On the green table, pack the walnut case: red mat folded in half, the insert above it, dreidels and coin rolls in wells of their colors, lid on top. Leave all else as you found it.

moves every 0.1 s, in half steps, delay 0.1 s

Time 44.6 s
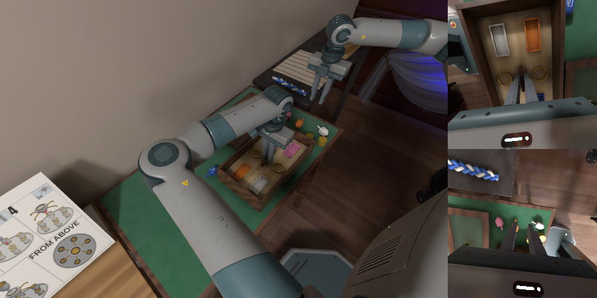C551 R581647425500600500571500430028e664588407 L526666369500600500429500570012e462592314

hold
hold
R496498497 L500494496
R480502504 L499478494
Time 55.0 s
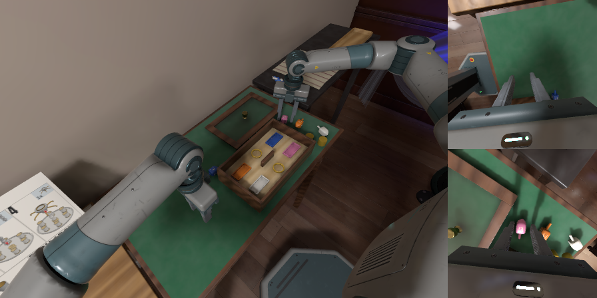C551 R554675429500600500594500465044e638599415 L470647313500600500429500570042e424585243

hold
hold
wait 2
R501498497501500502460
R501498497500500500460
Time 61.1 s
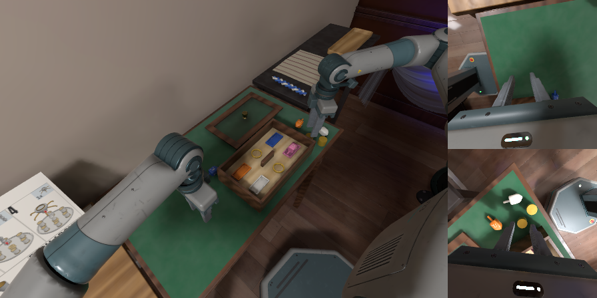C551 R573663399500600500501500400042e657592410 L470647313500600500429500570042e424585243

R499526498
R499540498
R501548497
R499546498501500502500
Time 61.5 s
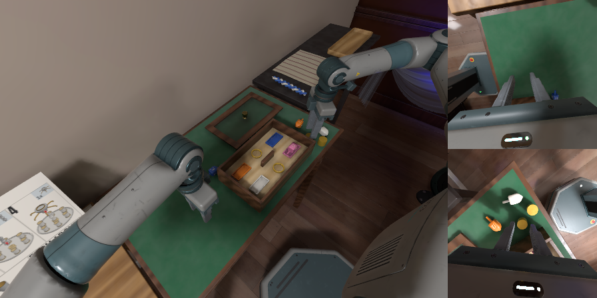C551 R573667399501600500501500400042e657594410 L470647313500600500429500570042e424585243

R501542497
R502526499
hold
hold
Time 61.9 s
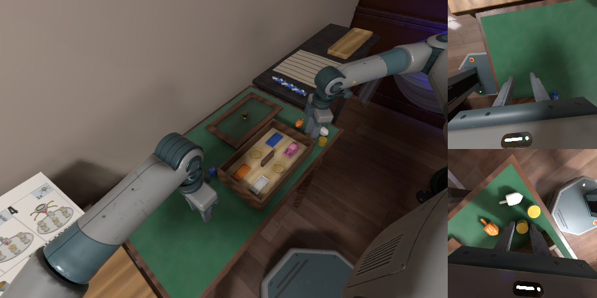C551 R573674399500600500501500400042e657597410 L470647313500600500429500570042e424585243

hold
R499498498
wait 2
R501498497500500500460
R501498497500500500460
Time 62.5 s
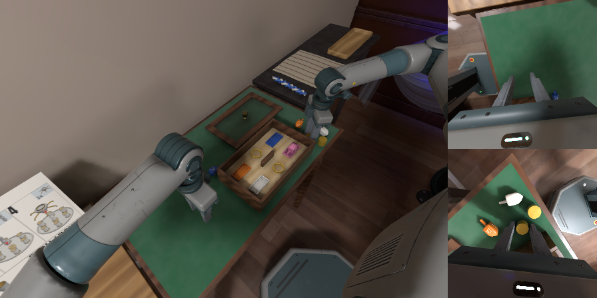C551 R573675399500600500501500400042e657597410 L470647313500600500429500570042e424585243

R501498497500500500465
hold
R500494500
R500478500
R499454498
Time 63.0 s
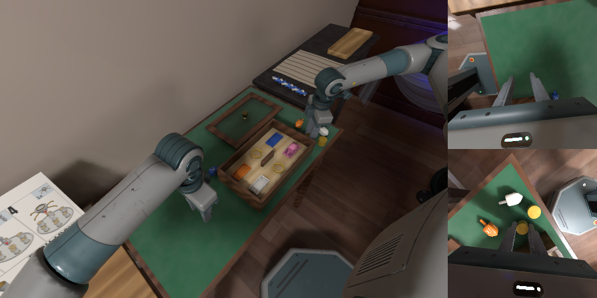C551 R573674399500600500501500400031e657597410 L470647313500600500429500570042e424585243

R496422493e494464501
R490398485e484454504
R470390466e458450512
R449400446e430450518
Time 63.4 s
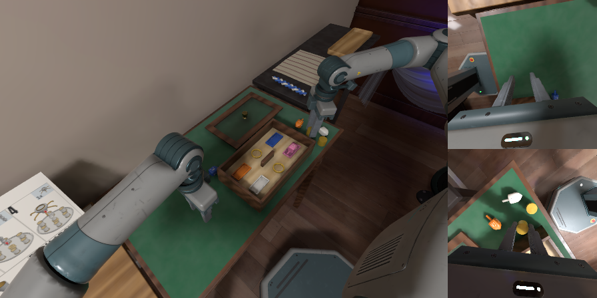C551 R572662398499600500501500400031e657593410 L470647313500600500429500570042e424585243

R429428425e399458524
R416454411e378464524
R407478403
R405494399
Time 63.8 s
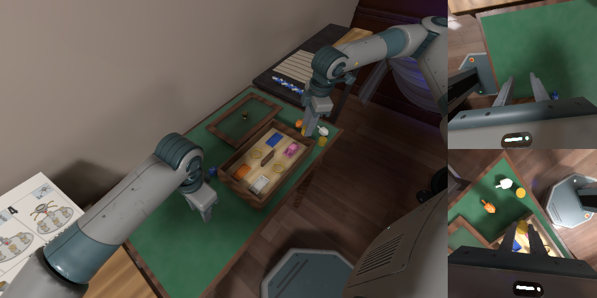C551 R561651387500600500501500400031e644586413 L470648313500600500429500570042e424585243

R404504398
R404512398
R409526402e353504495
R418540410e366514490
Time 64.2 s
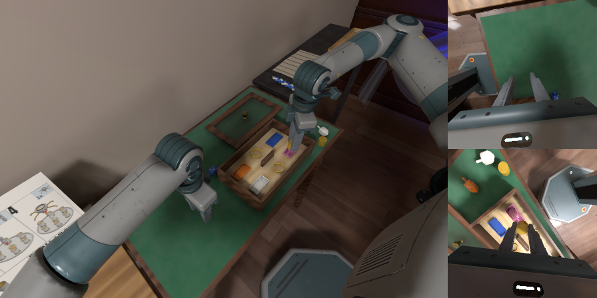C551 R545652371500600500501500400031e620583416 L470647313500600500429500570042e424585243

R440550433
R463550459
R482536480
hold
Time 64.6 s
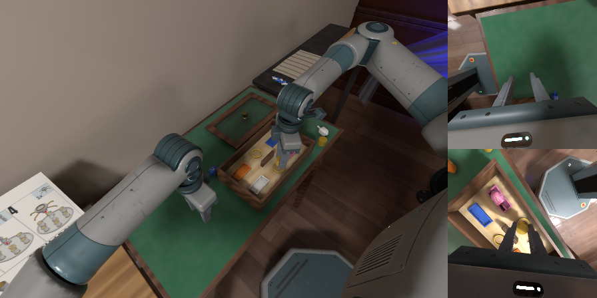C551 R535660361501600500501500400031e601586414 L470648313500600500429500570042e424585243

hold
hold
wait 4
R504500500
hold
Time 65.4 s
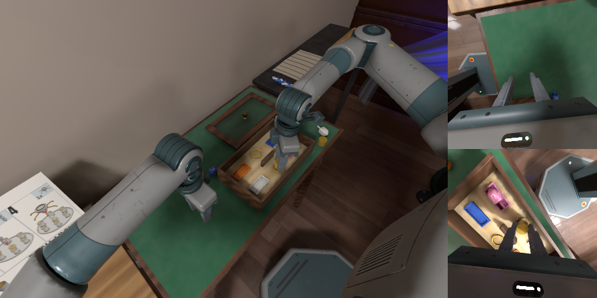C551 R535661360500600500501500400031e600588414 L470648313500600500429500570042e424585243

hold
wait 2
R502506499
R500514500
R502522499
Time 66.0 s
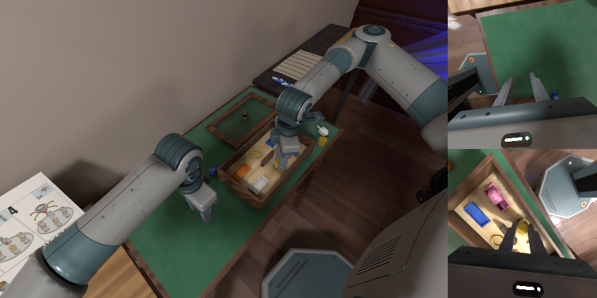C551 R535662360500600500501500400031e600588414 L470648313500600500429500570042e424585243

R502522499
R502516499
hold
hold
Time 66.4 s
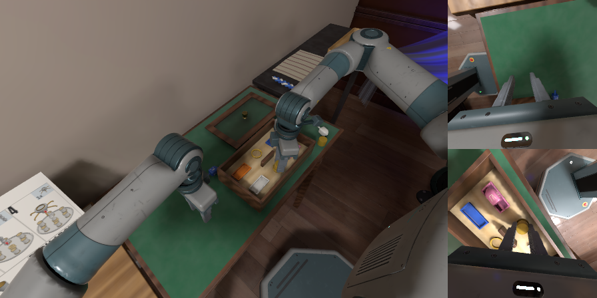C551 R535665361500600500501500400031e600591414 L470648313500600500429500570042e424585243

hold
hold
R502498499500500500511
hold
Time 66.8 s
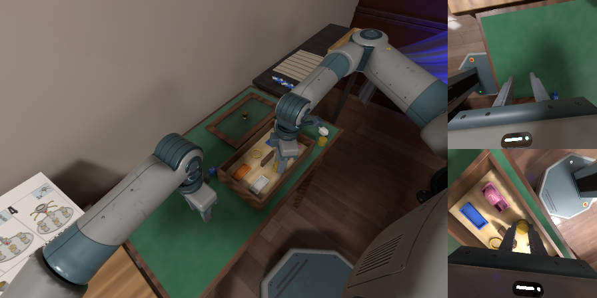C551 R535666360500600500501500400035e600591414 L470648313500600500429500570042e424585243

hold
hold
R500486500 L492498490
R500466500 L476498474
R482442501500498500500 L454498450
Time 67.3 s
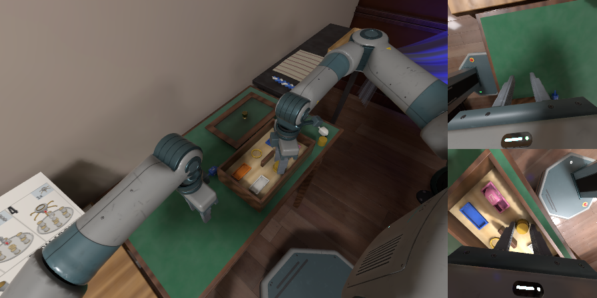C551 R535665361500600500501500400042e600591414 L470648313500600500429500570042e424585242

R454424500500492500500 L431496426
R419428502500482500500 L423496419
R387450503500468500500e412472473 L429498425
R366476506500452500500e394486465 L449498446
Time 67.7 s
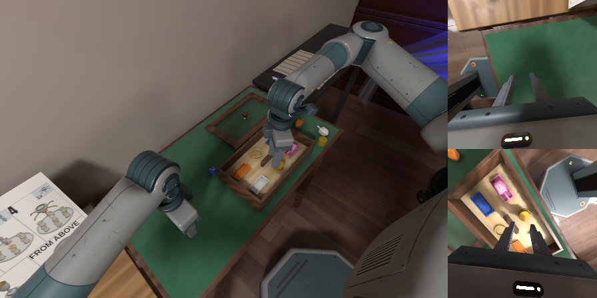C551 R527654361500600500507500400042e596585413 L459647302500600500429500570042e423587228

R358490508500436500500 L474498469
R355498510501428502500
R355500510501426502500
R355504507502434503500
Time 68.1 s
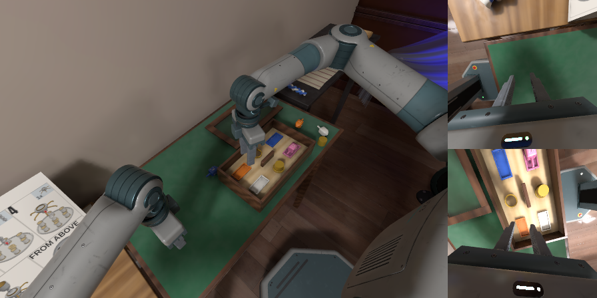C551 R504652362501600499540499408042e579583407 L454647297500600500429500570042e424588218

R355506507502446503500 L502498499
R373510506502462503500
R398516506501478502500
R434516505501488502500
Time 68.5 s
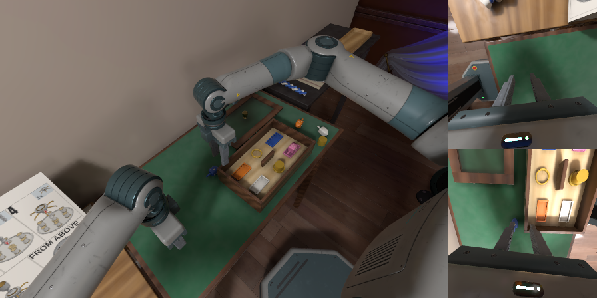C551 R481653364501600499564499423042e561585397 L454647297500600500429500570042e424588218

R465510503
hold
hold
hold
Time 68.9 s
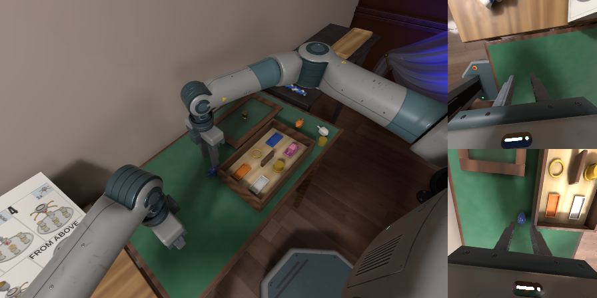C551 R475655364501600500567499426042e555587393 L454647297500600500429500570042e424588218

hold
hold
hold
L504498503
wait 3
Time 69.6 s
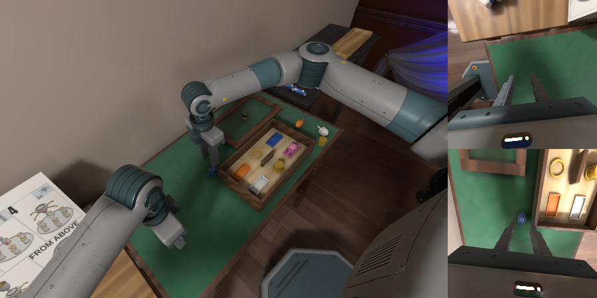C551 R475655364500600500567500426042e555587393 L454647297500600500429500570042e424588218

hold
R504498503
R505498504501500502500
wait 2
R503498501
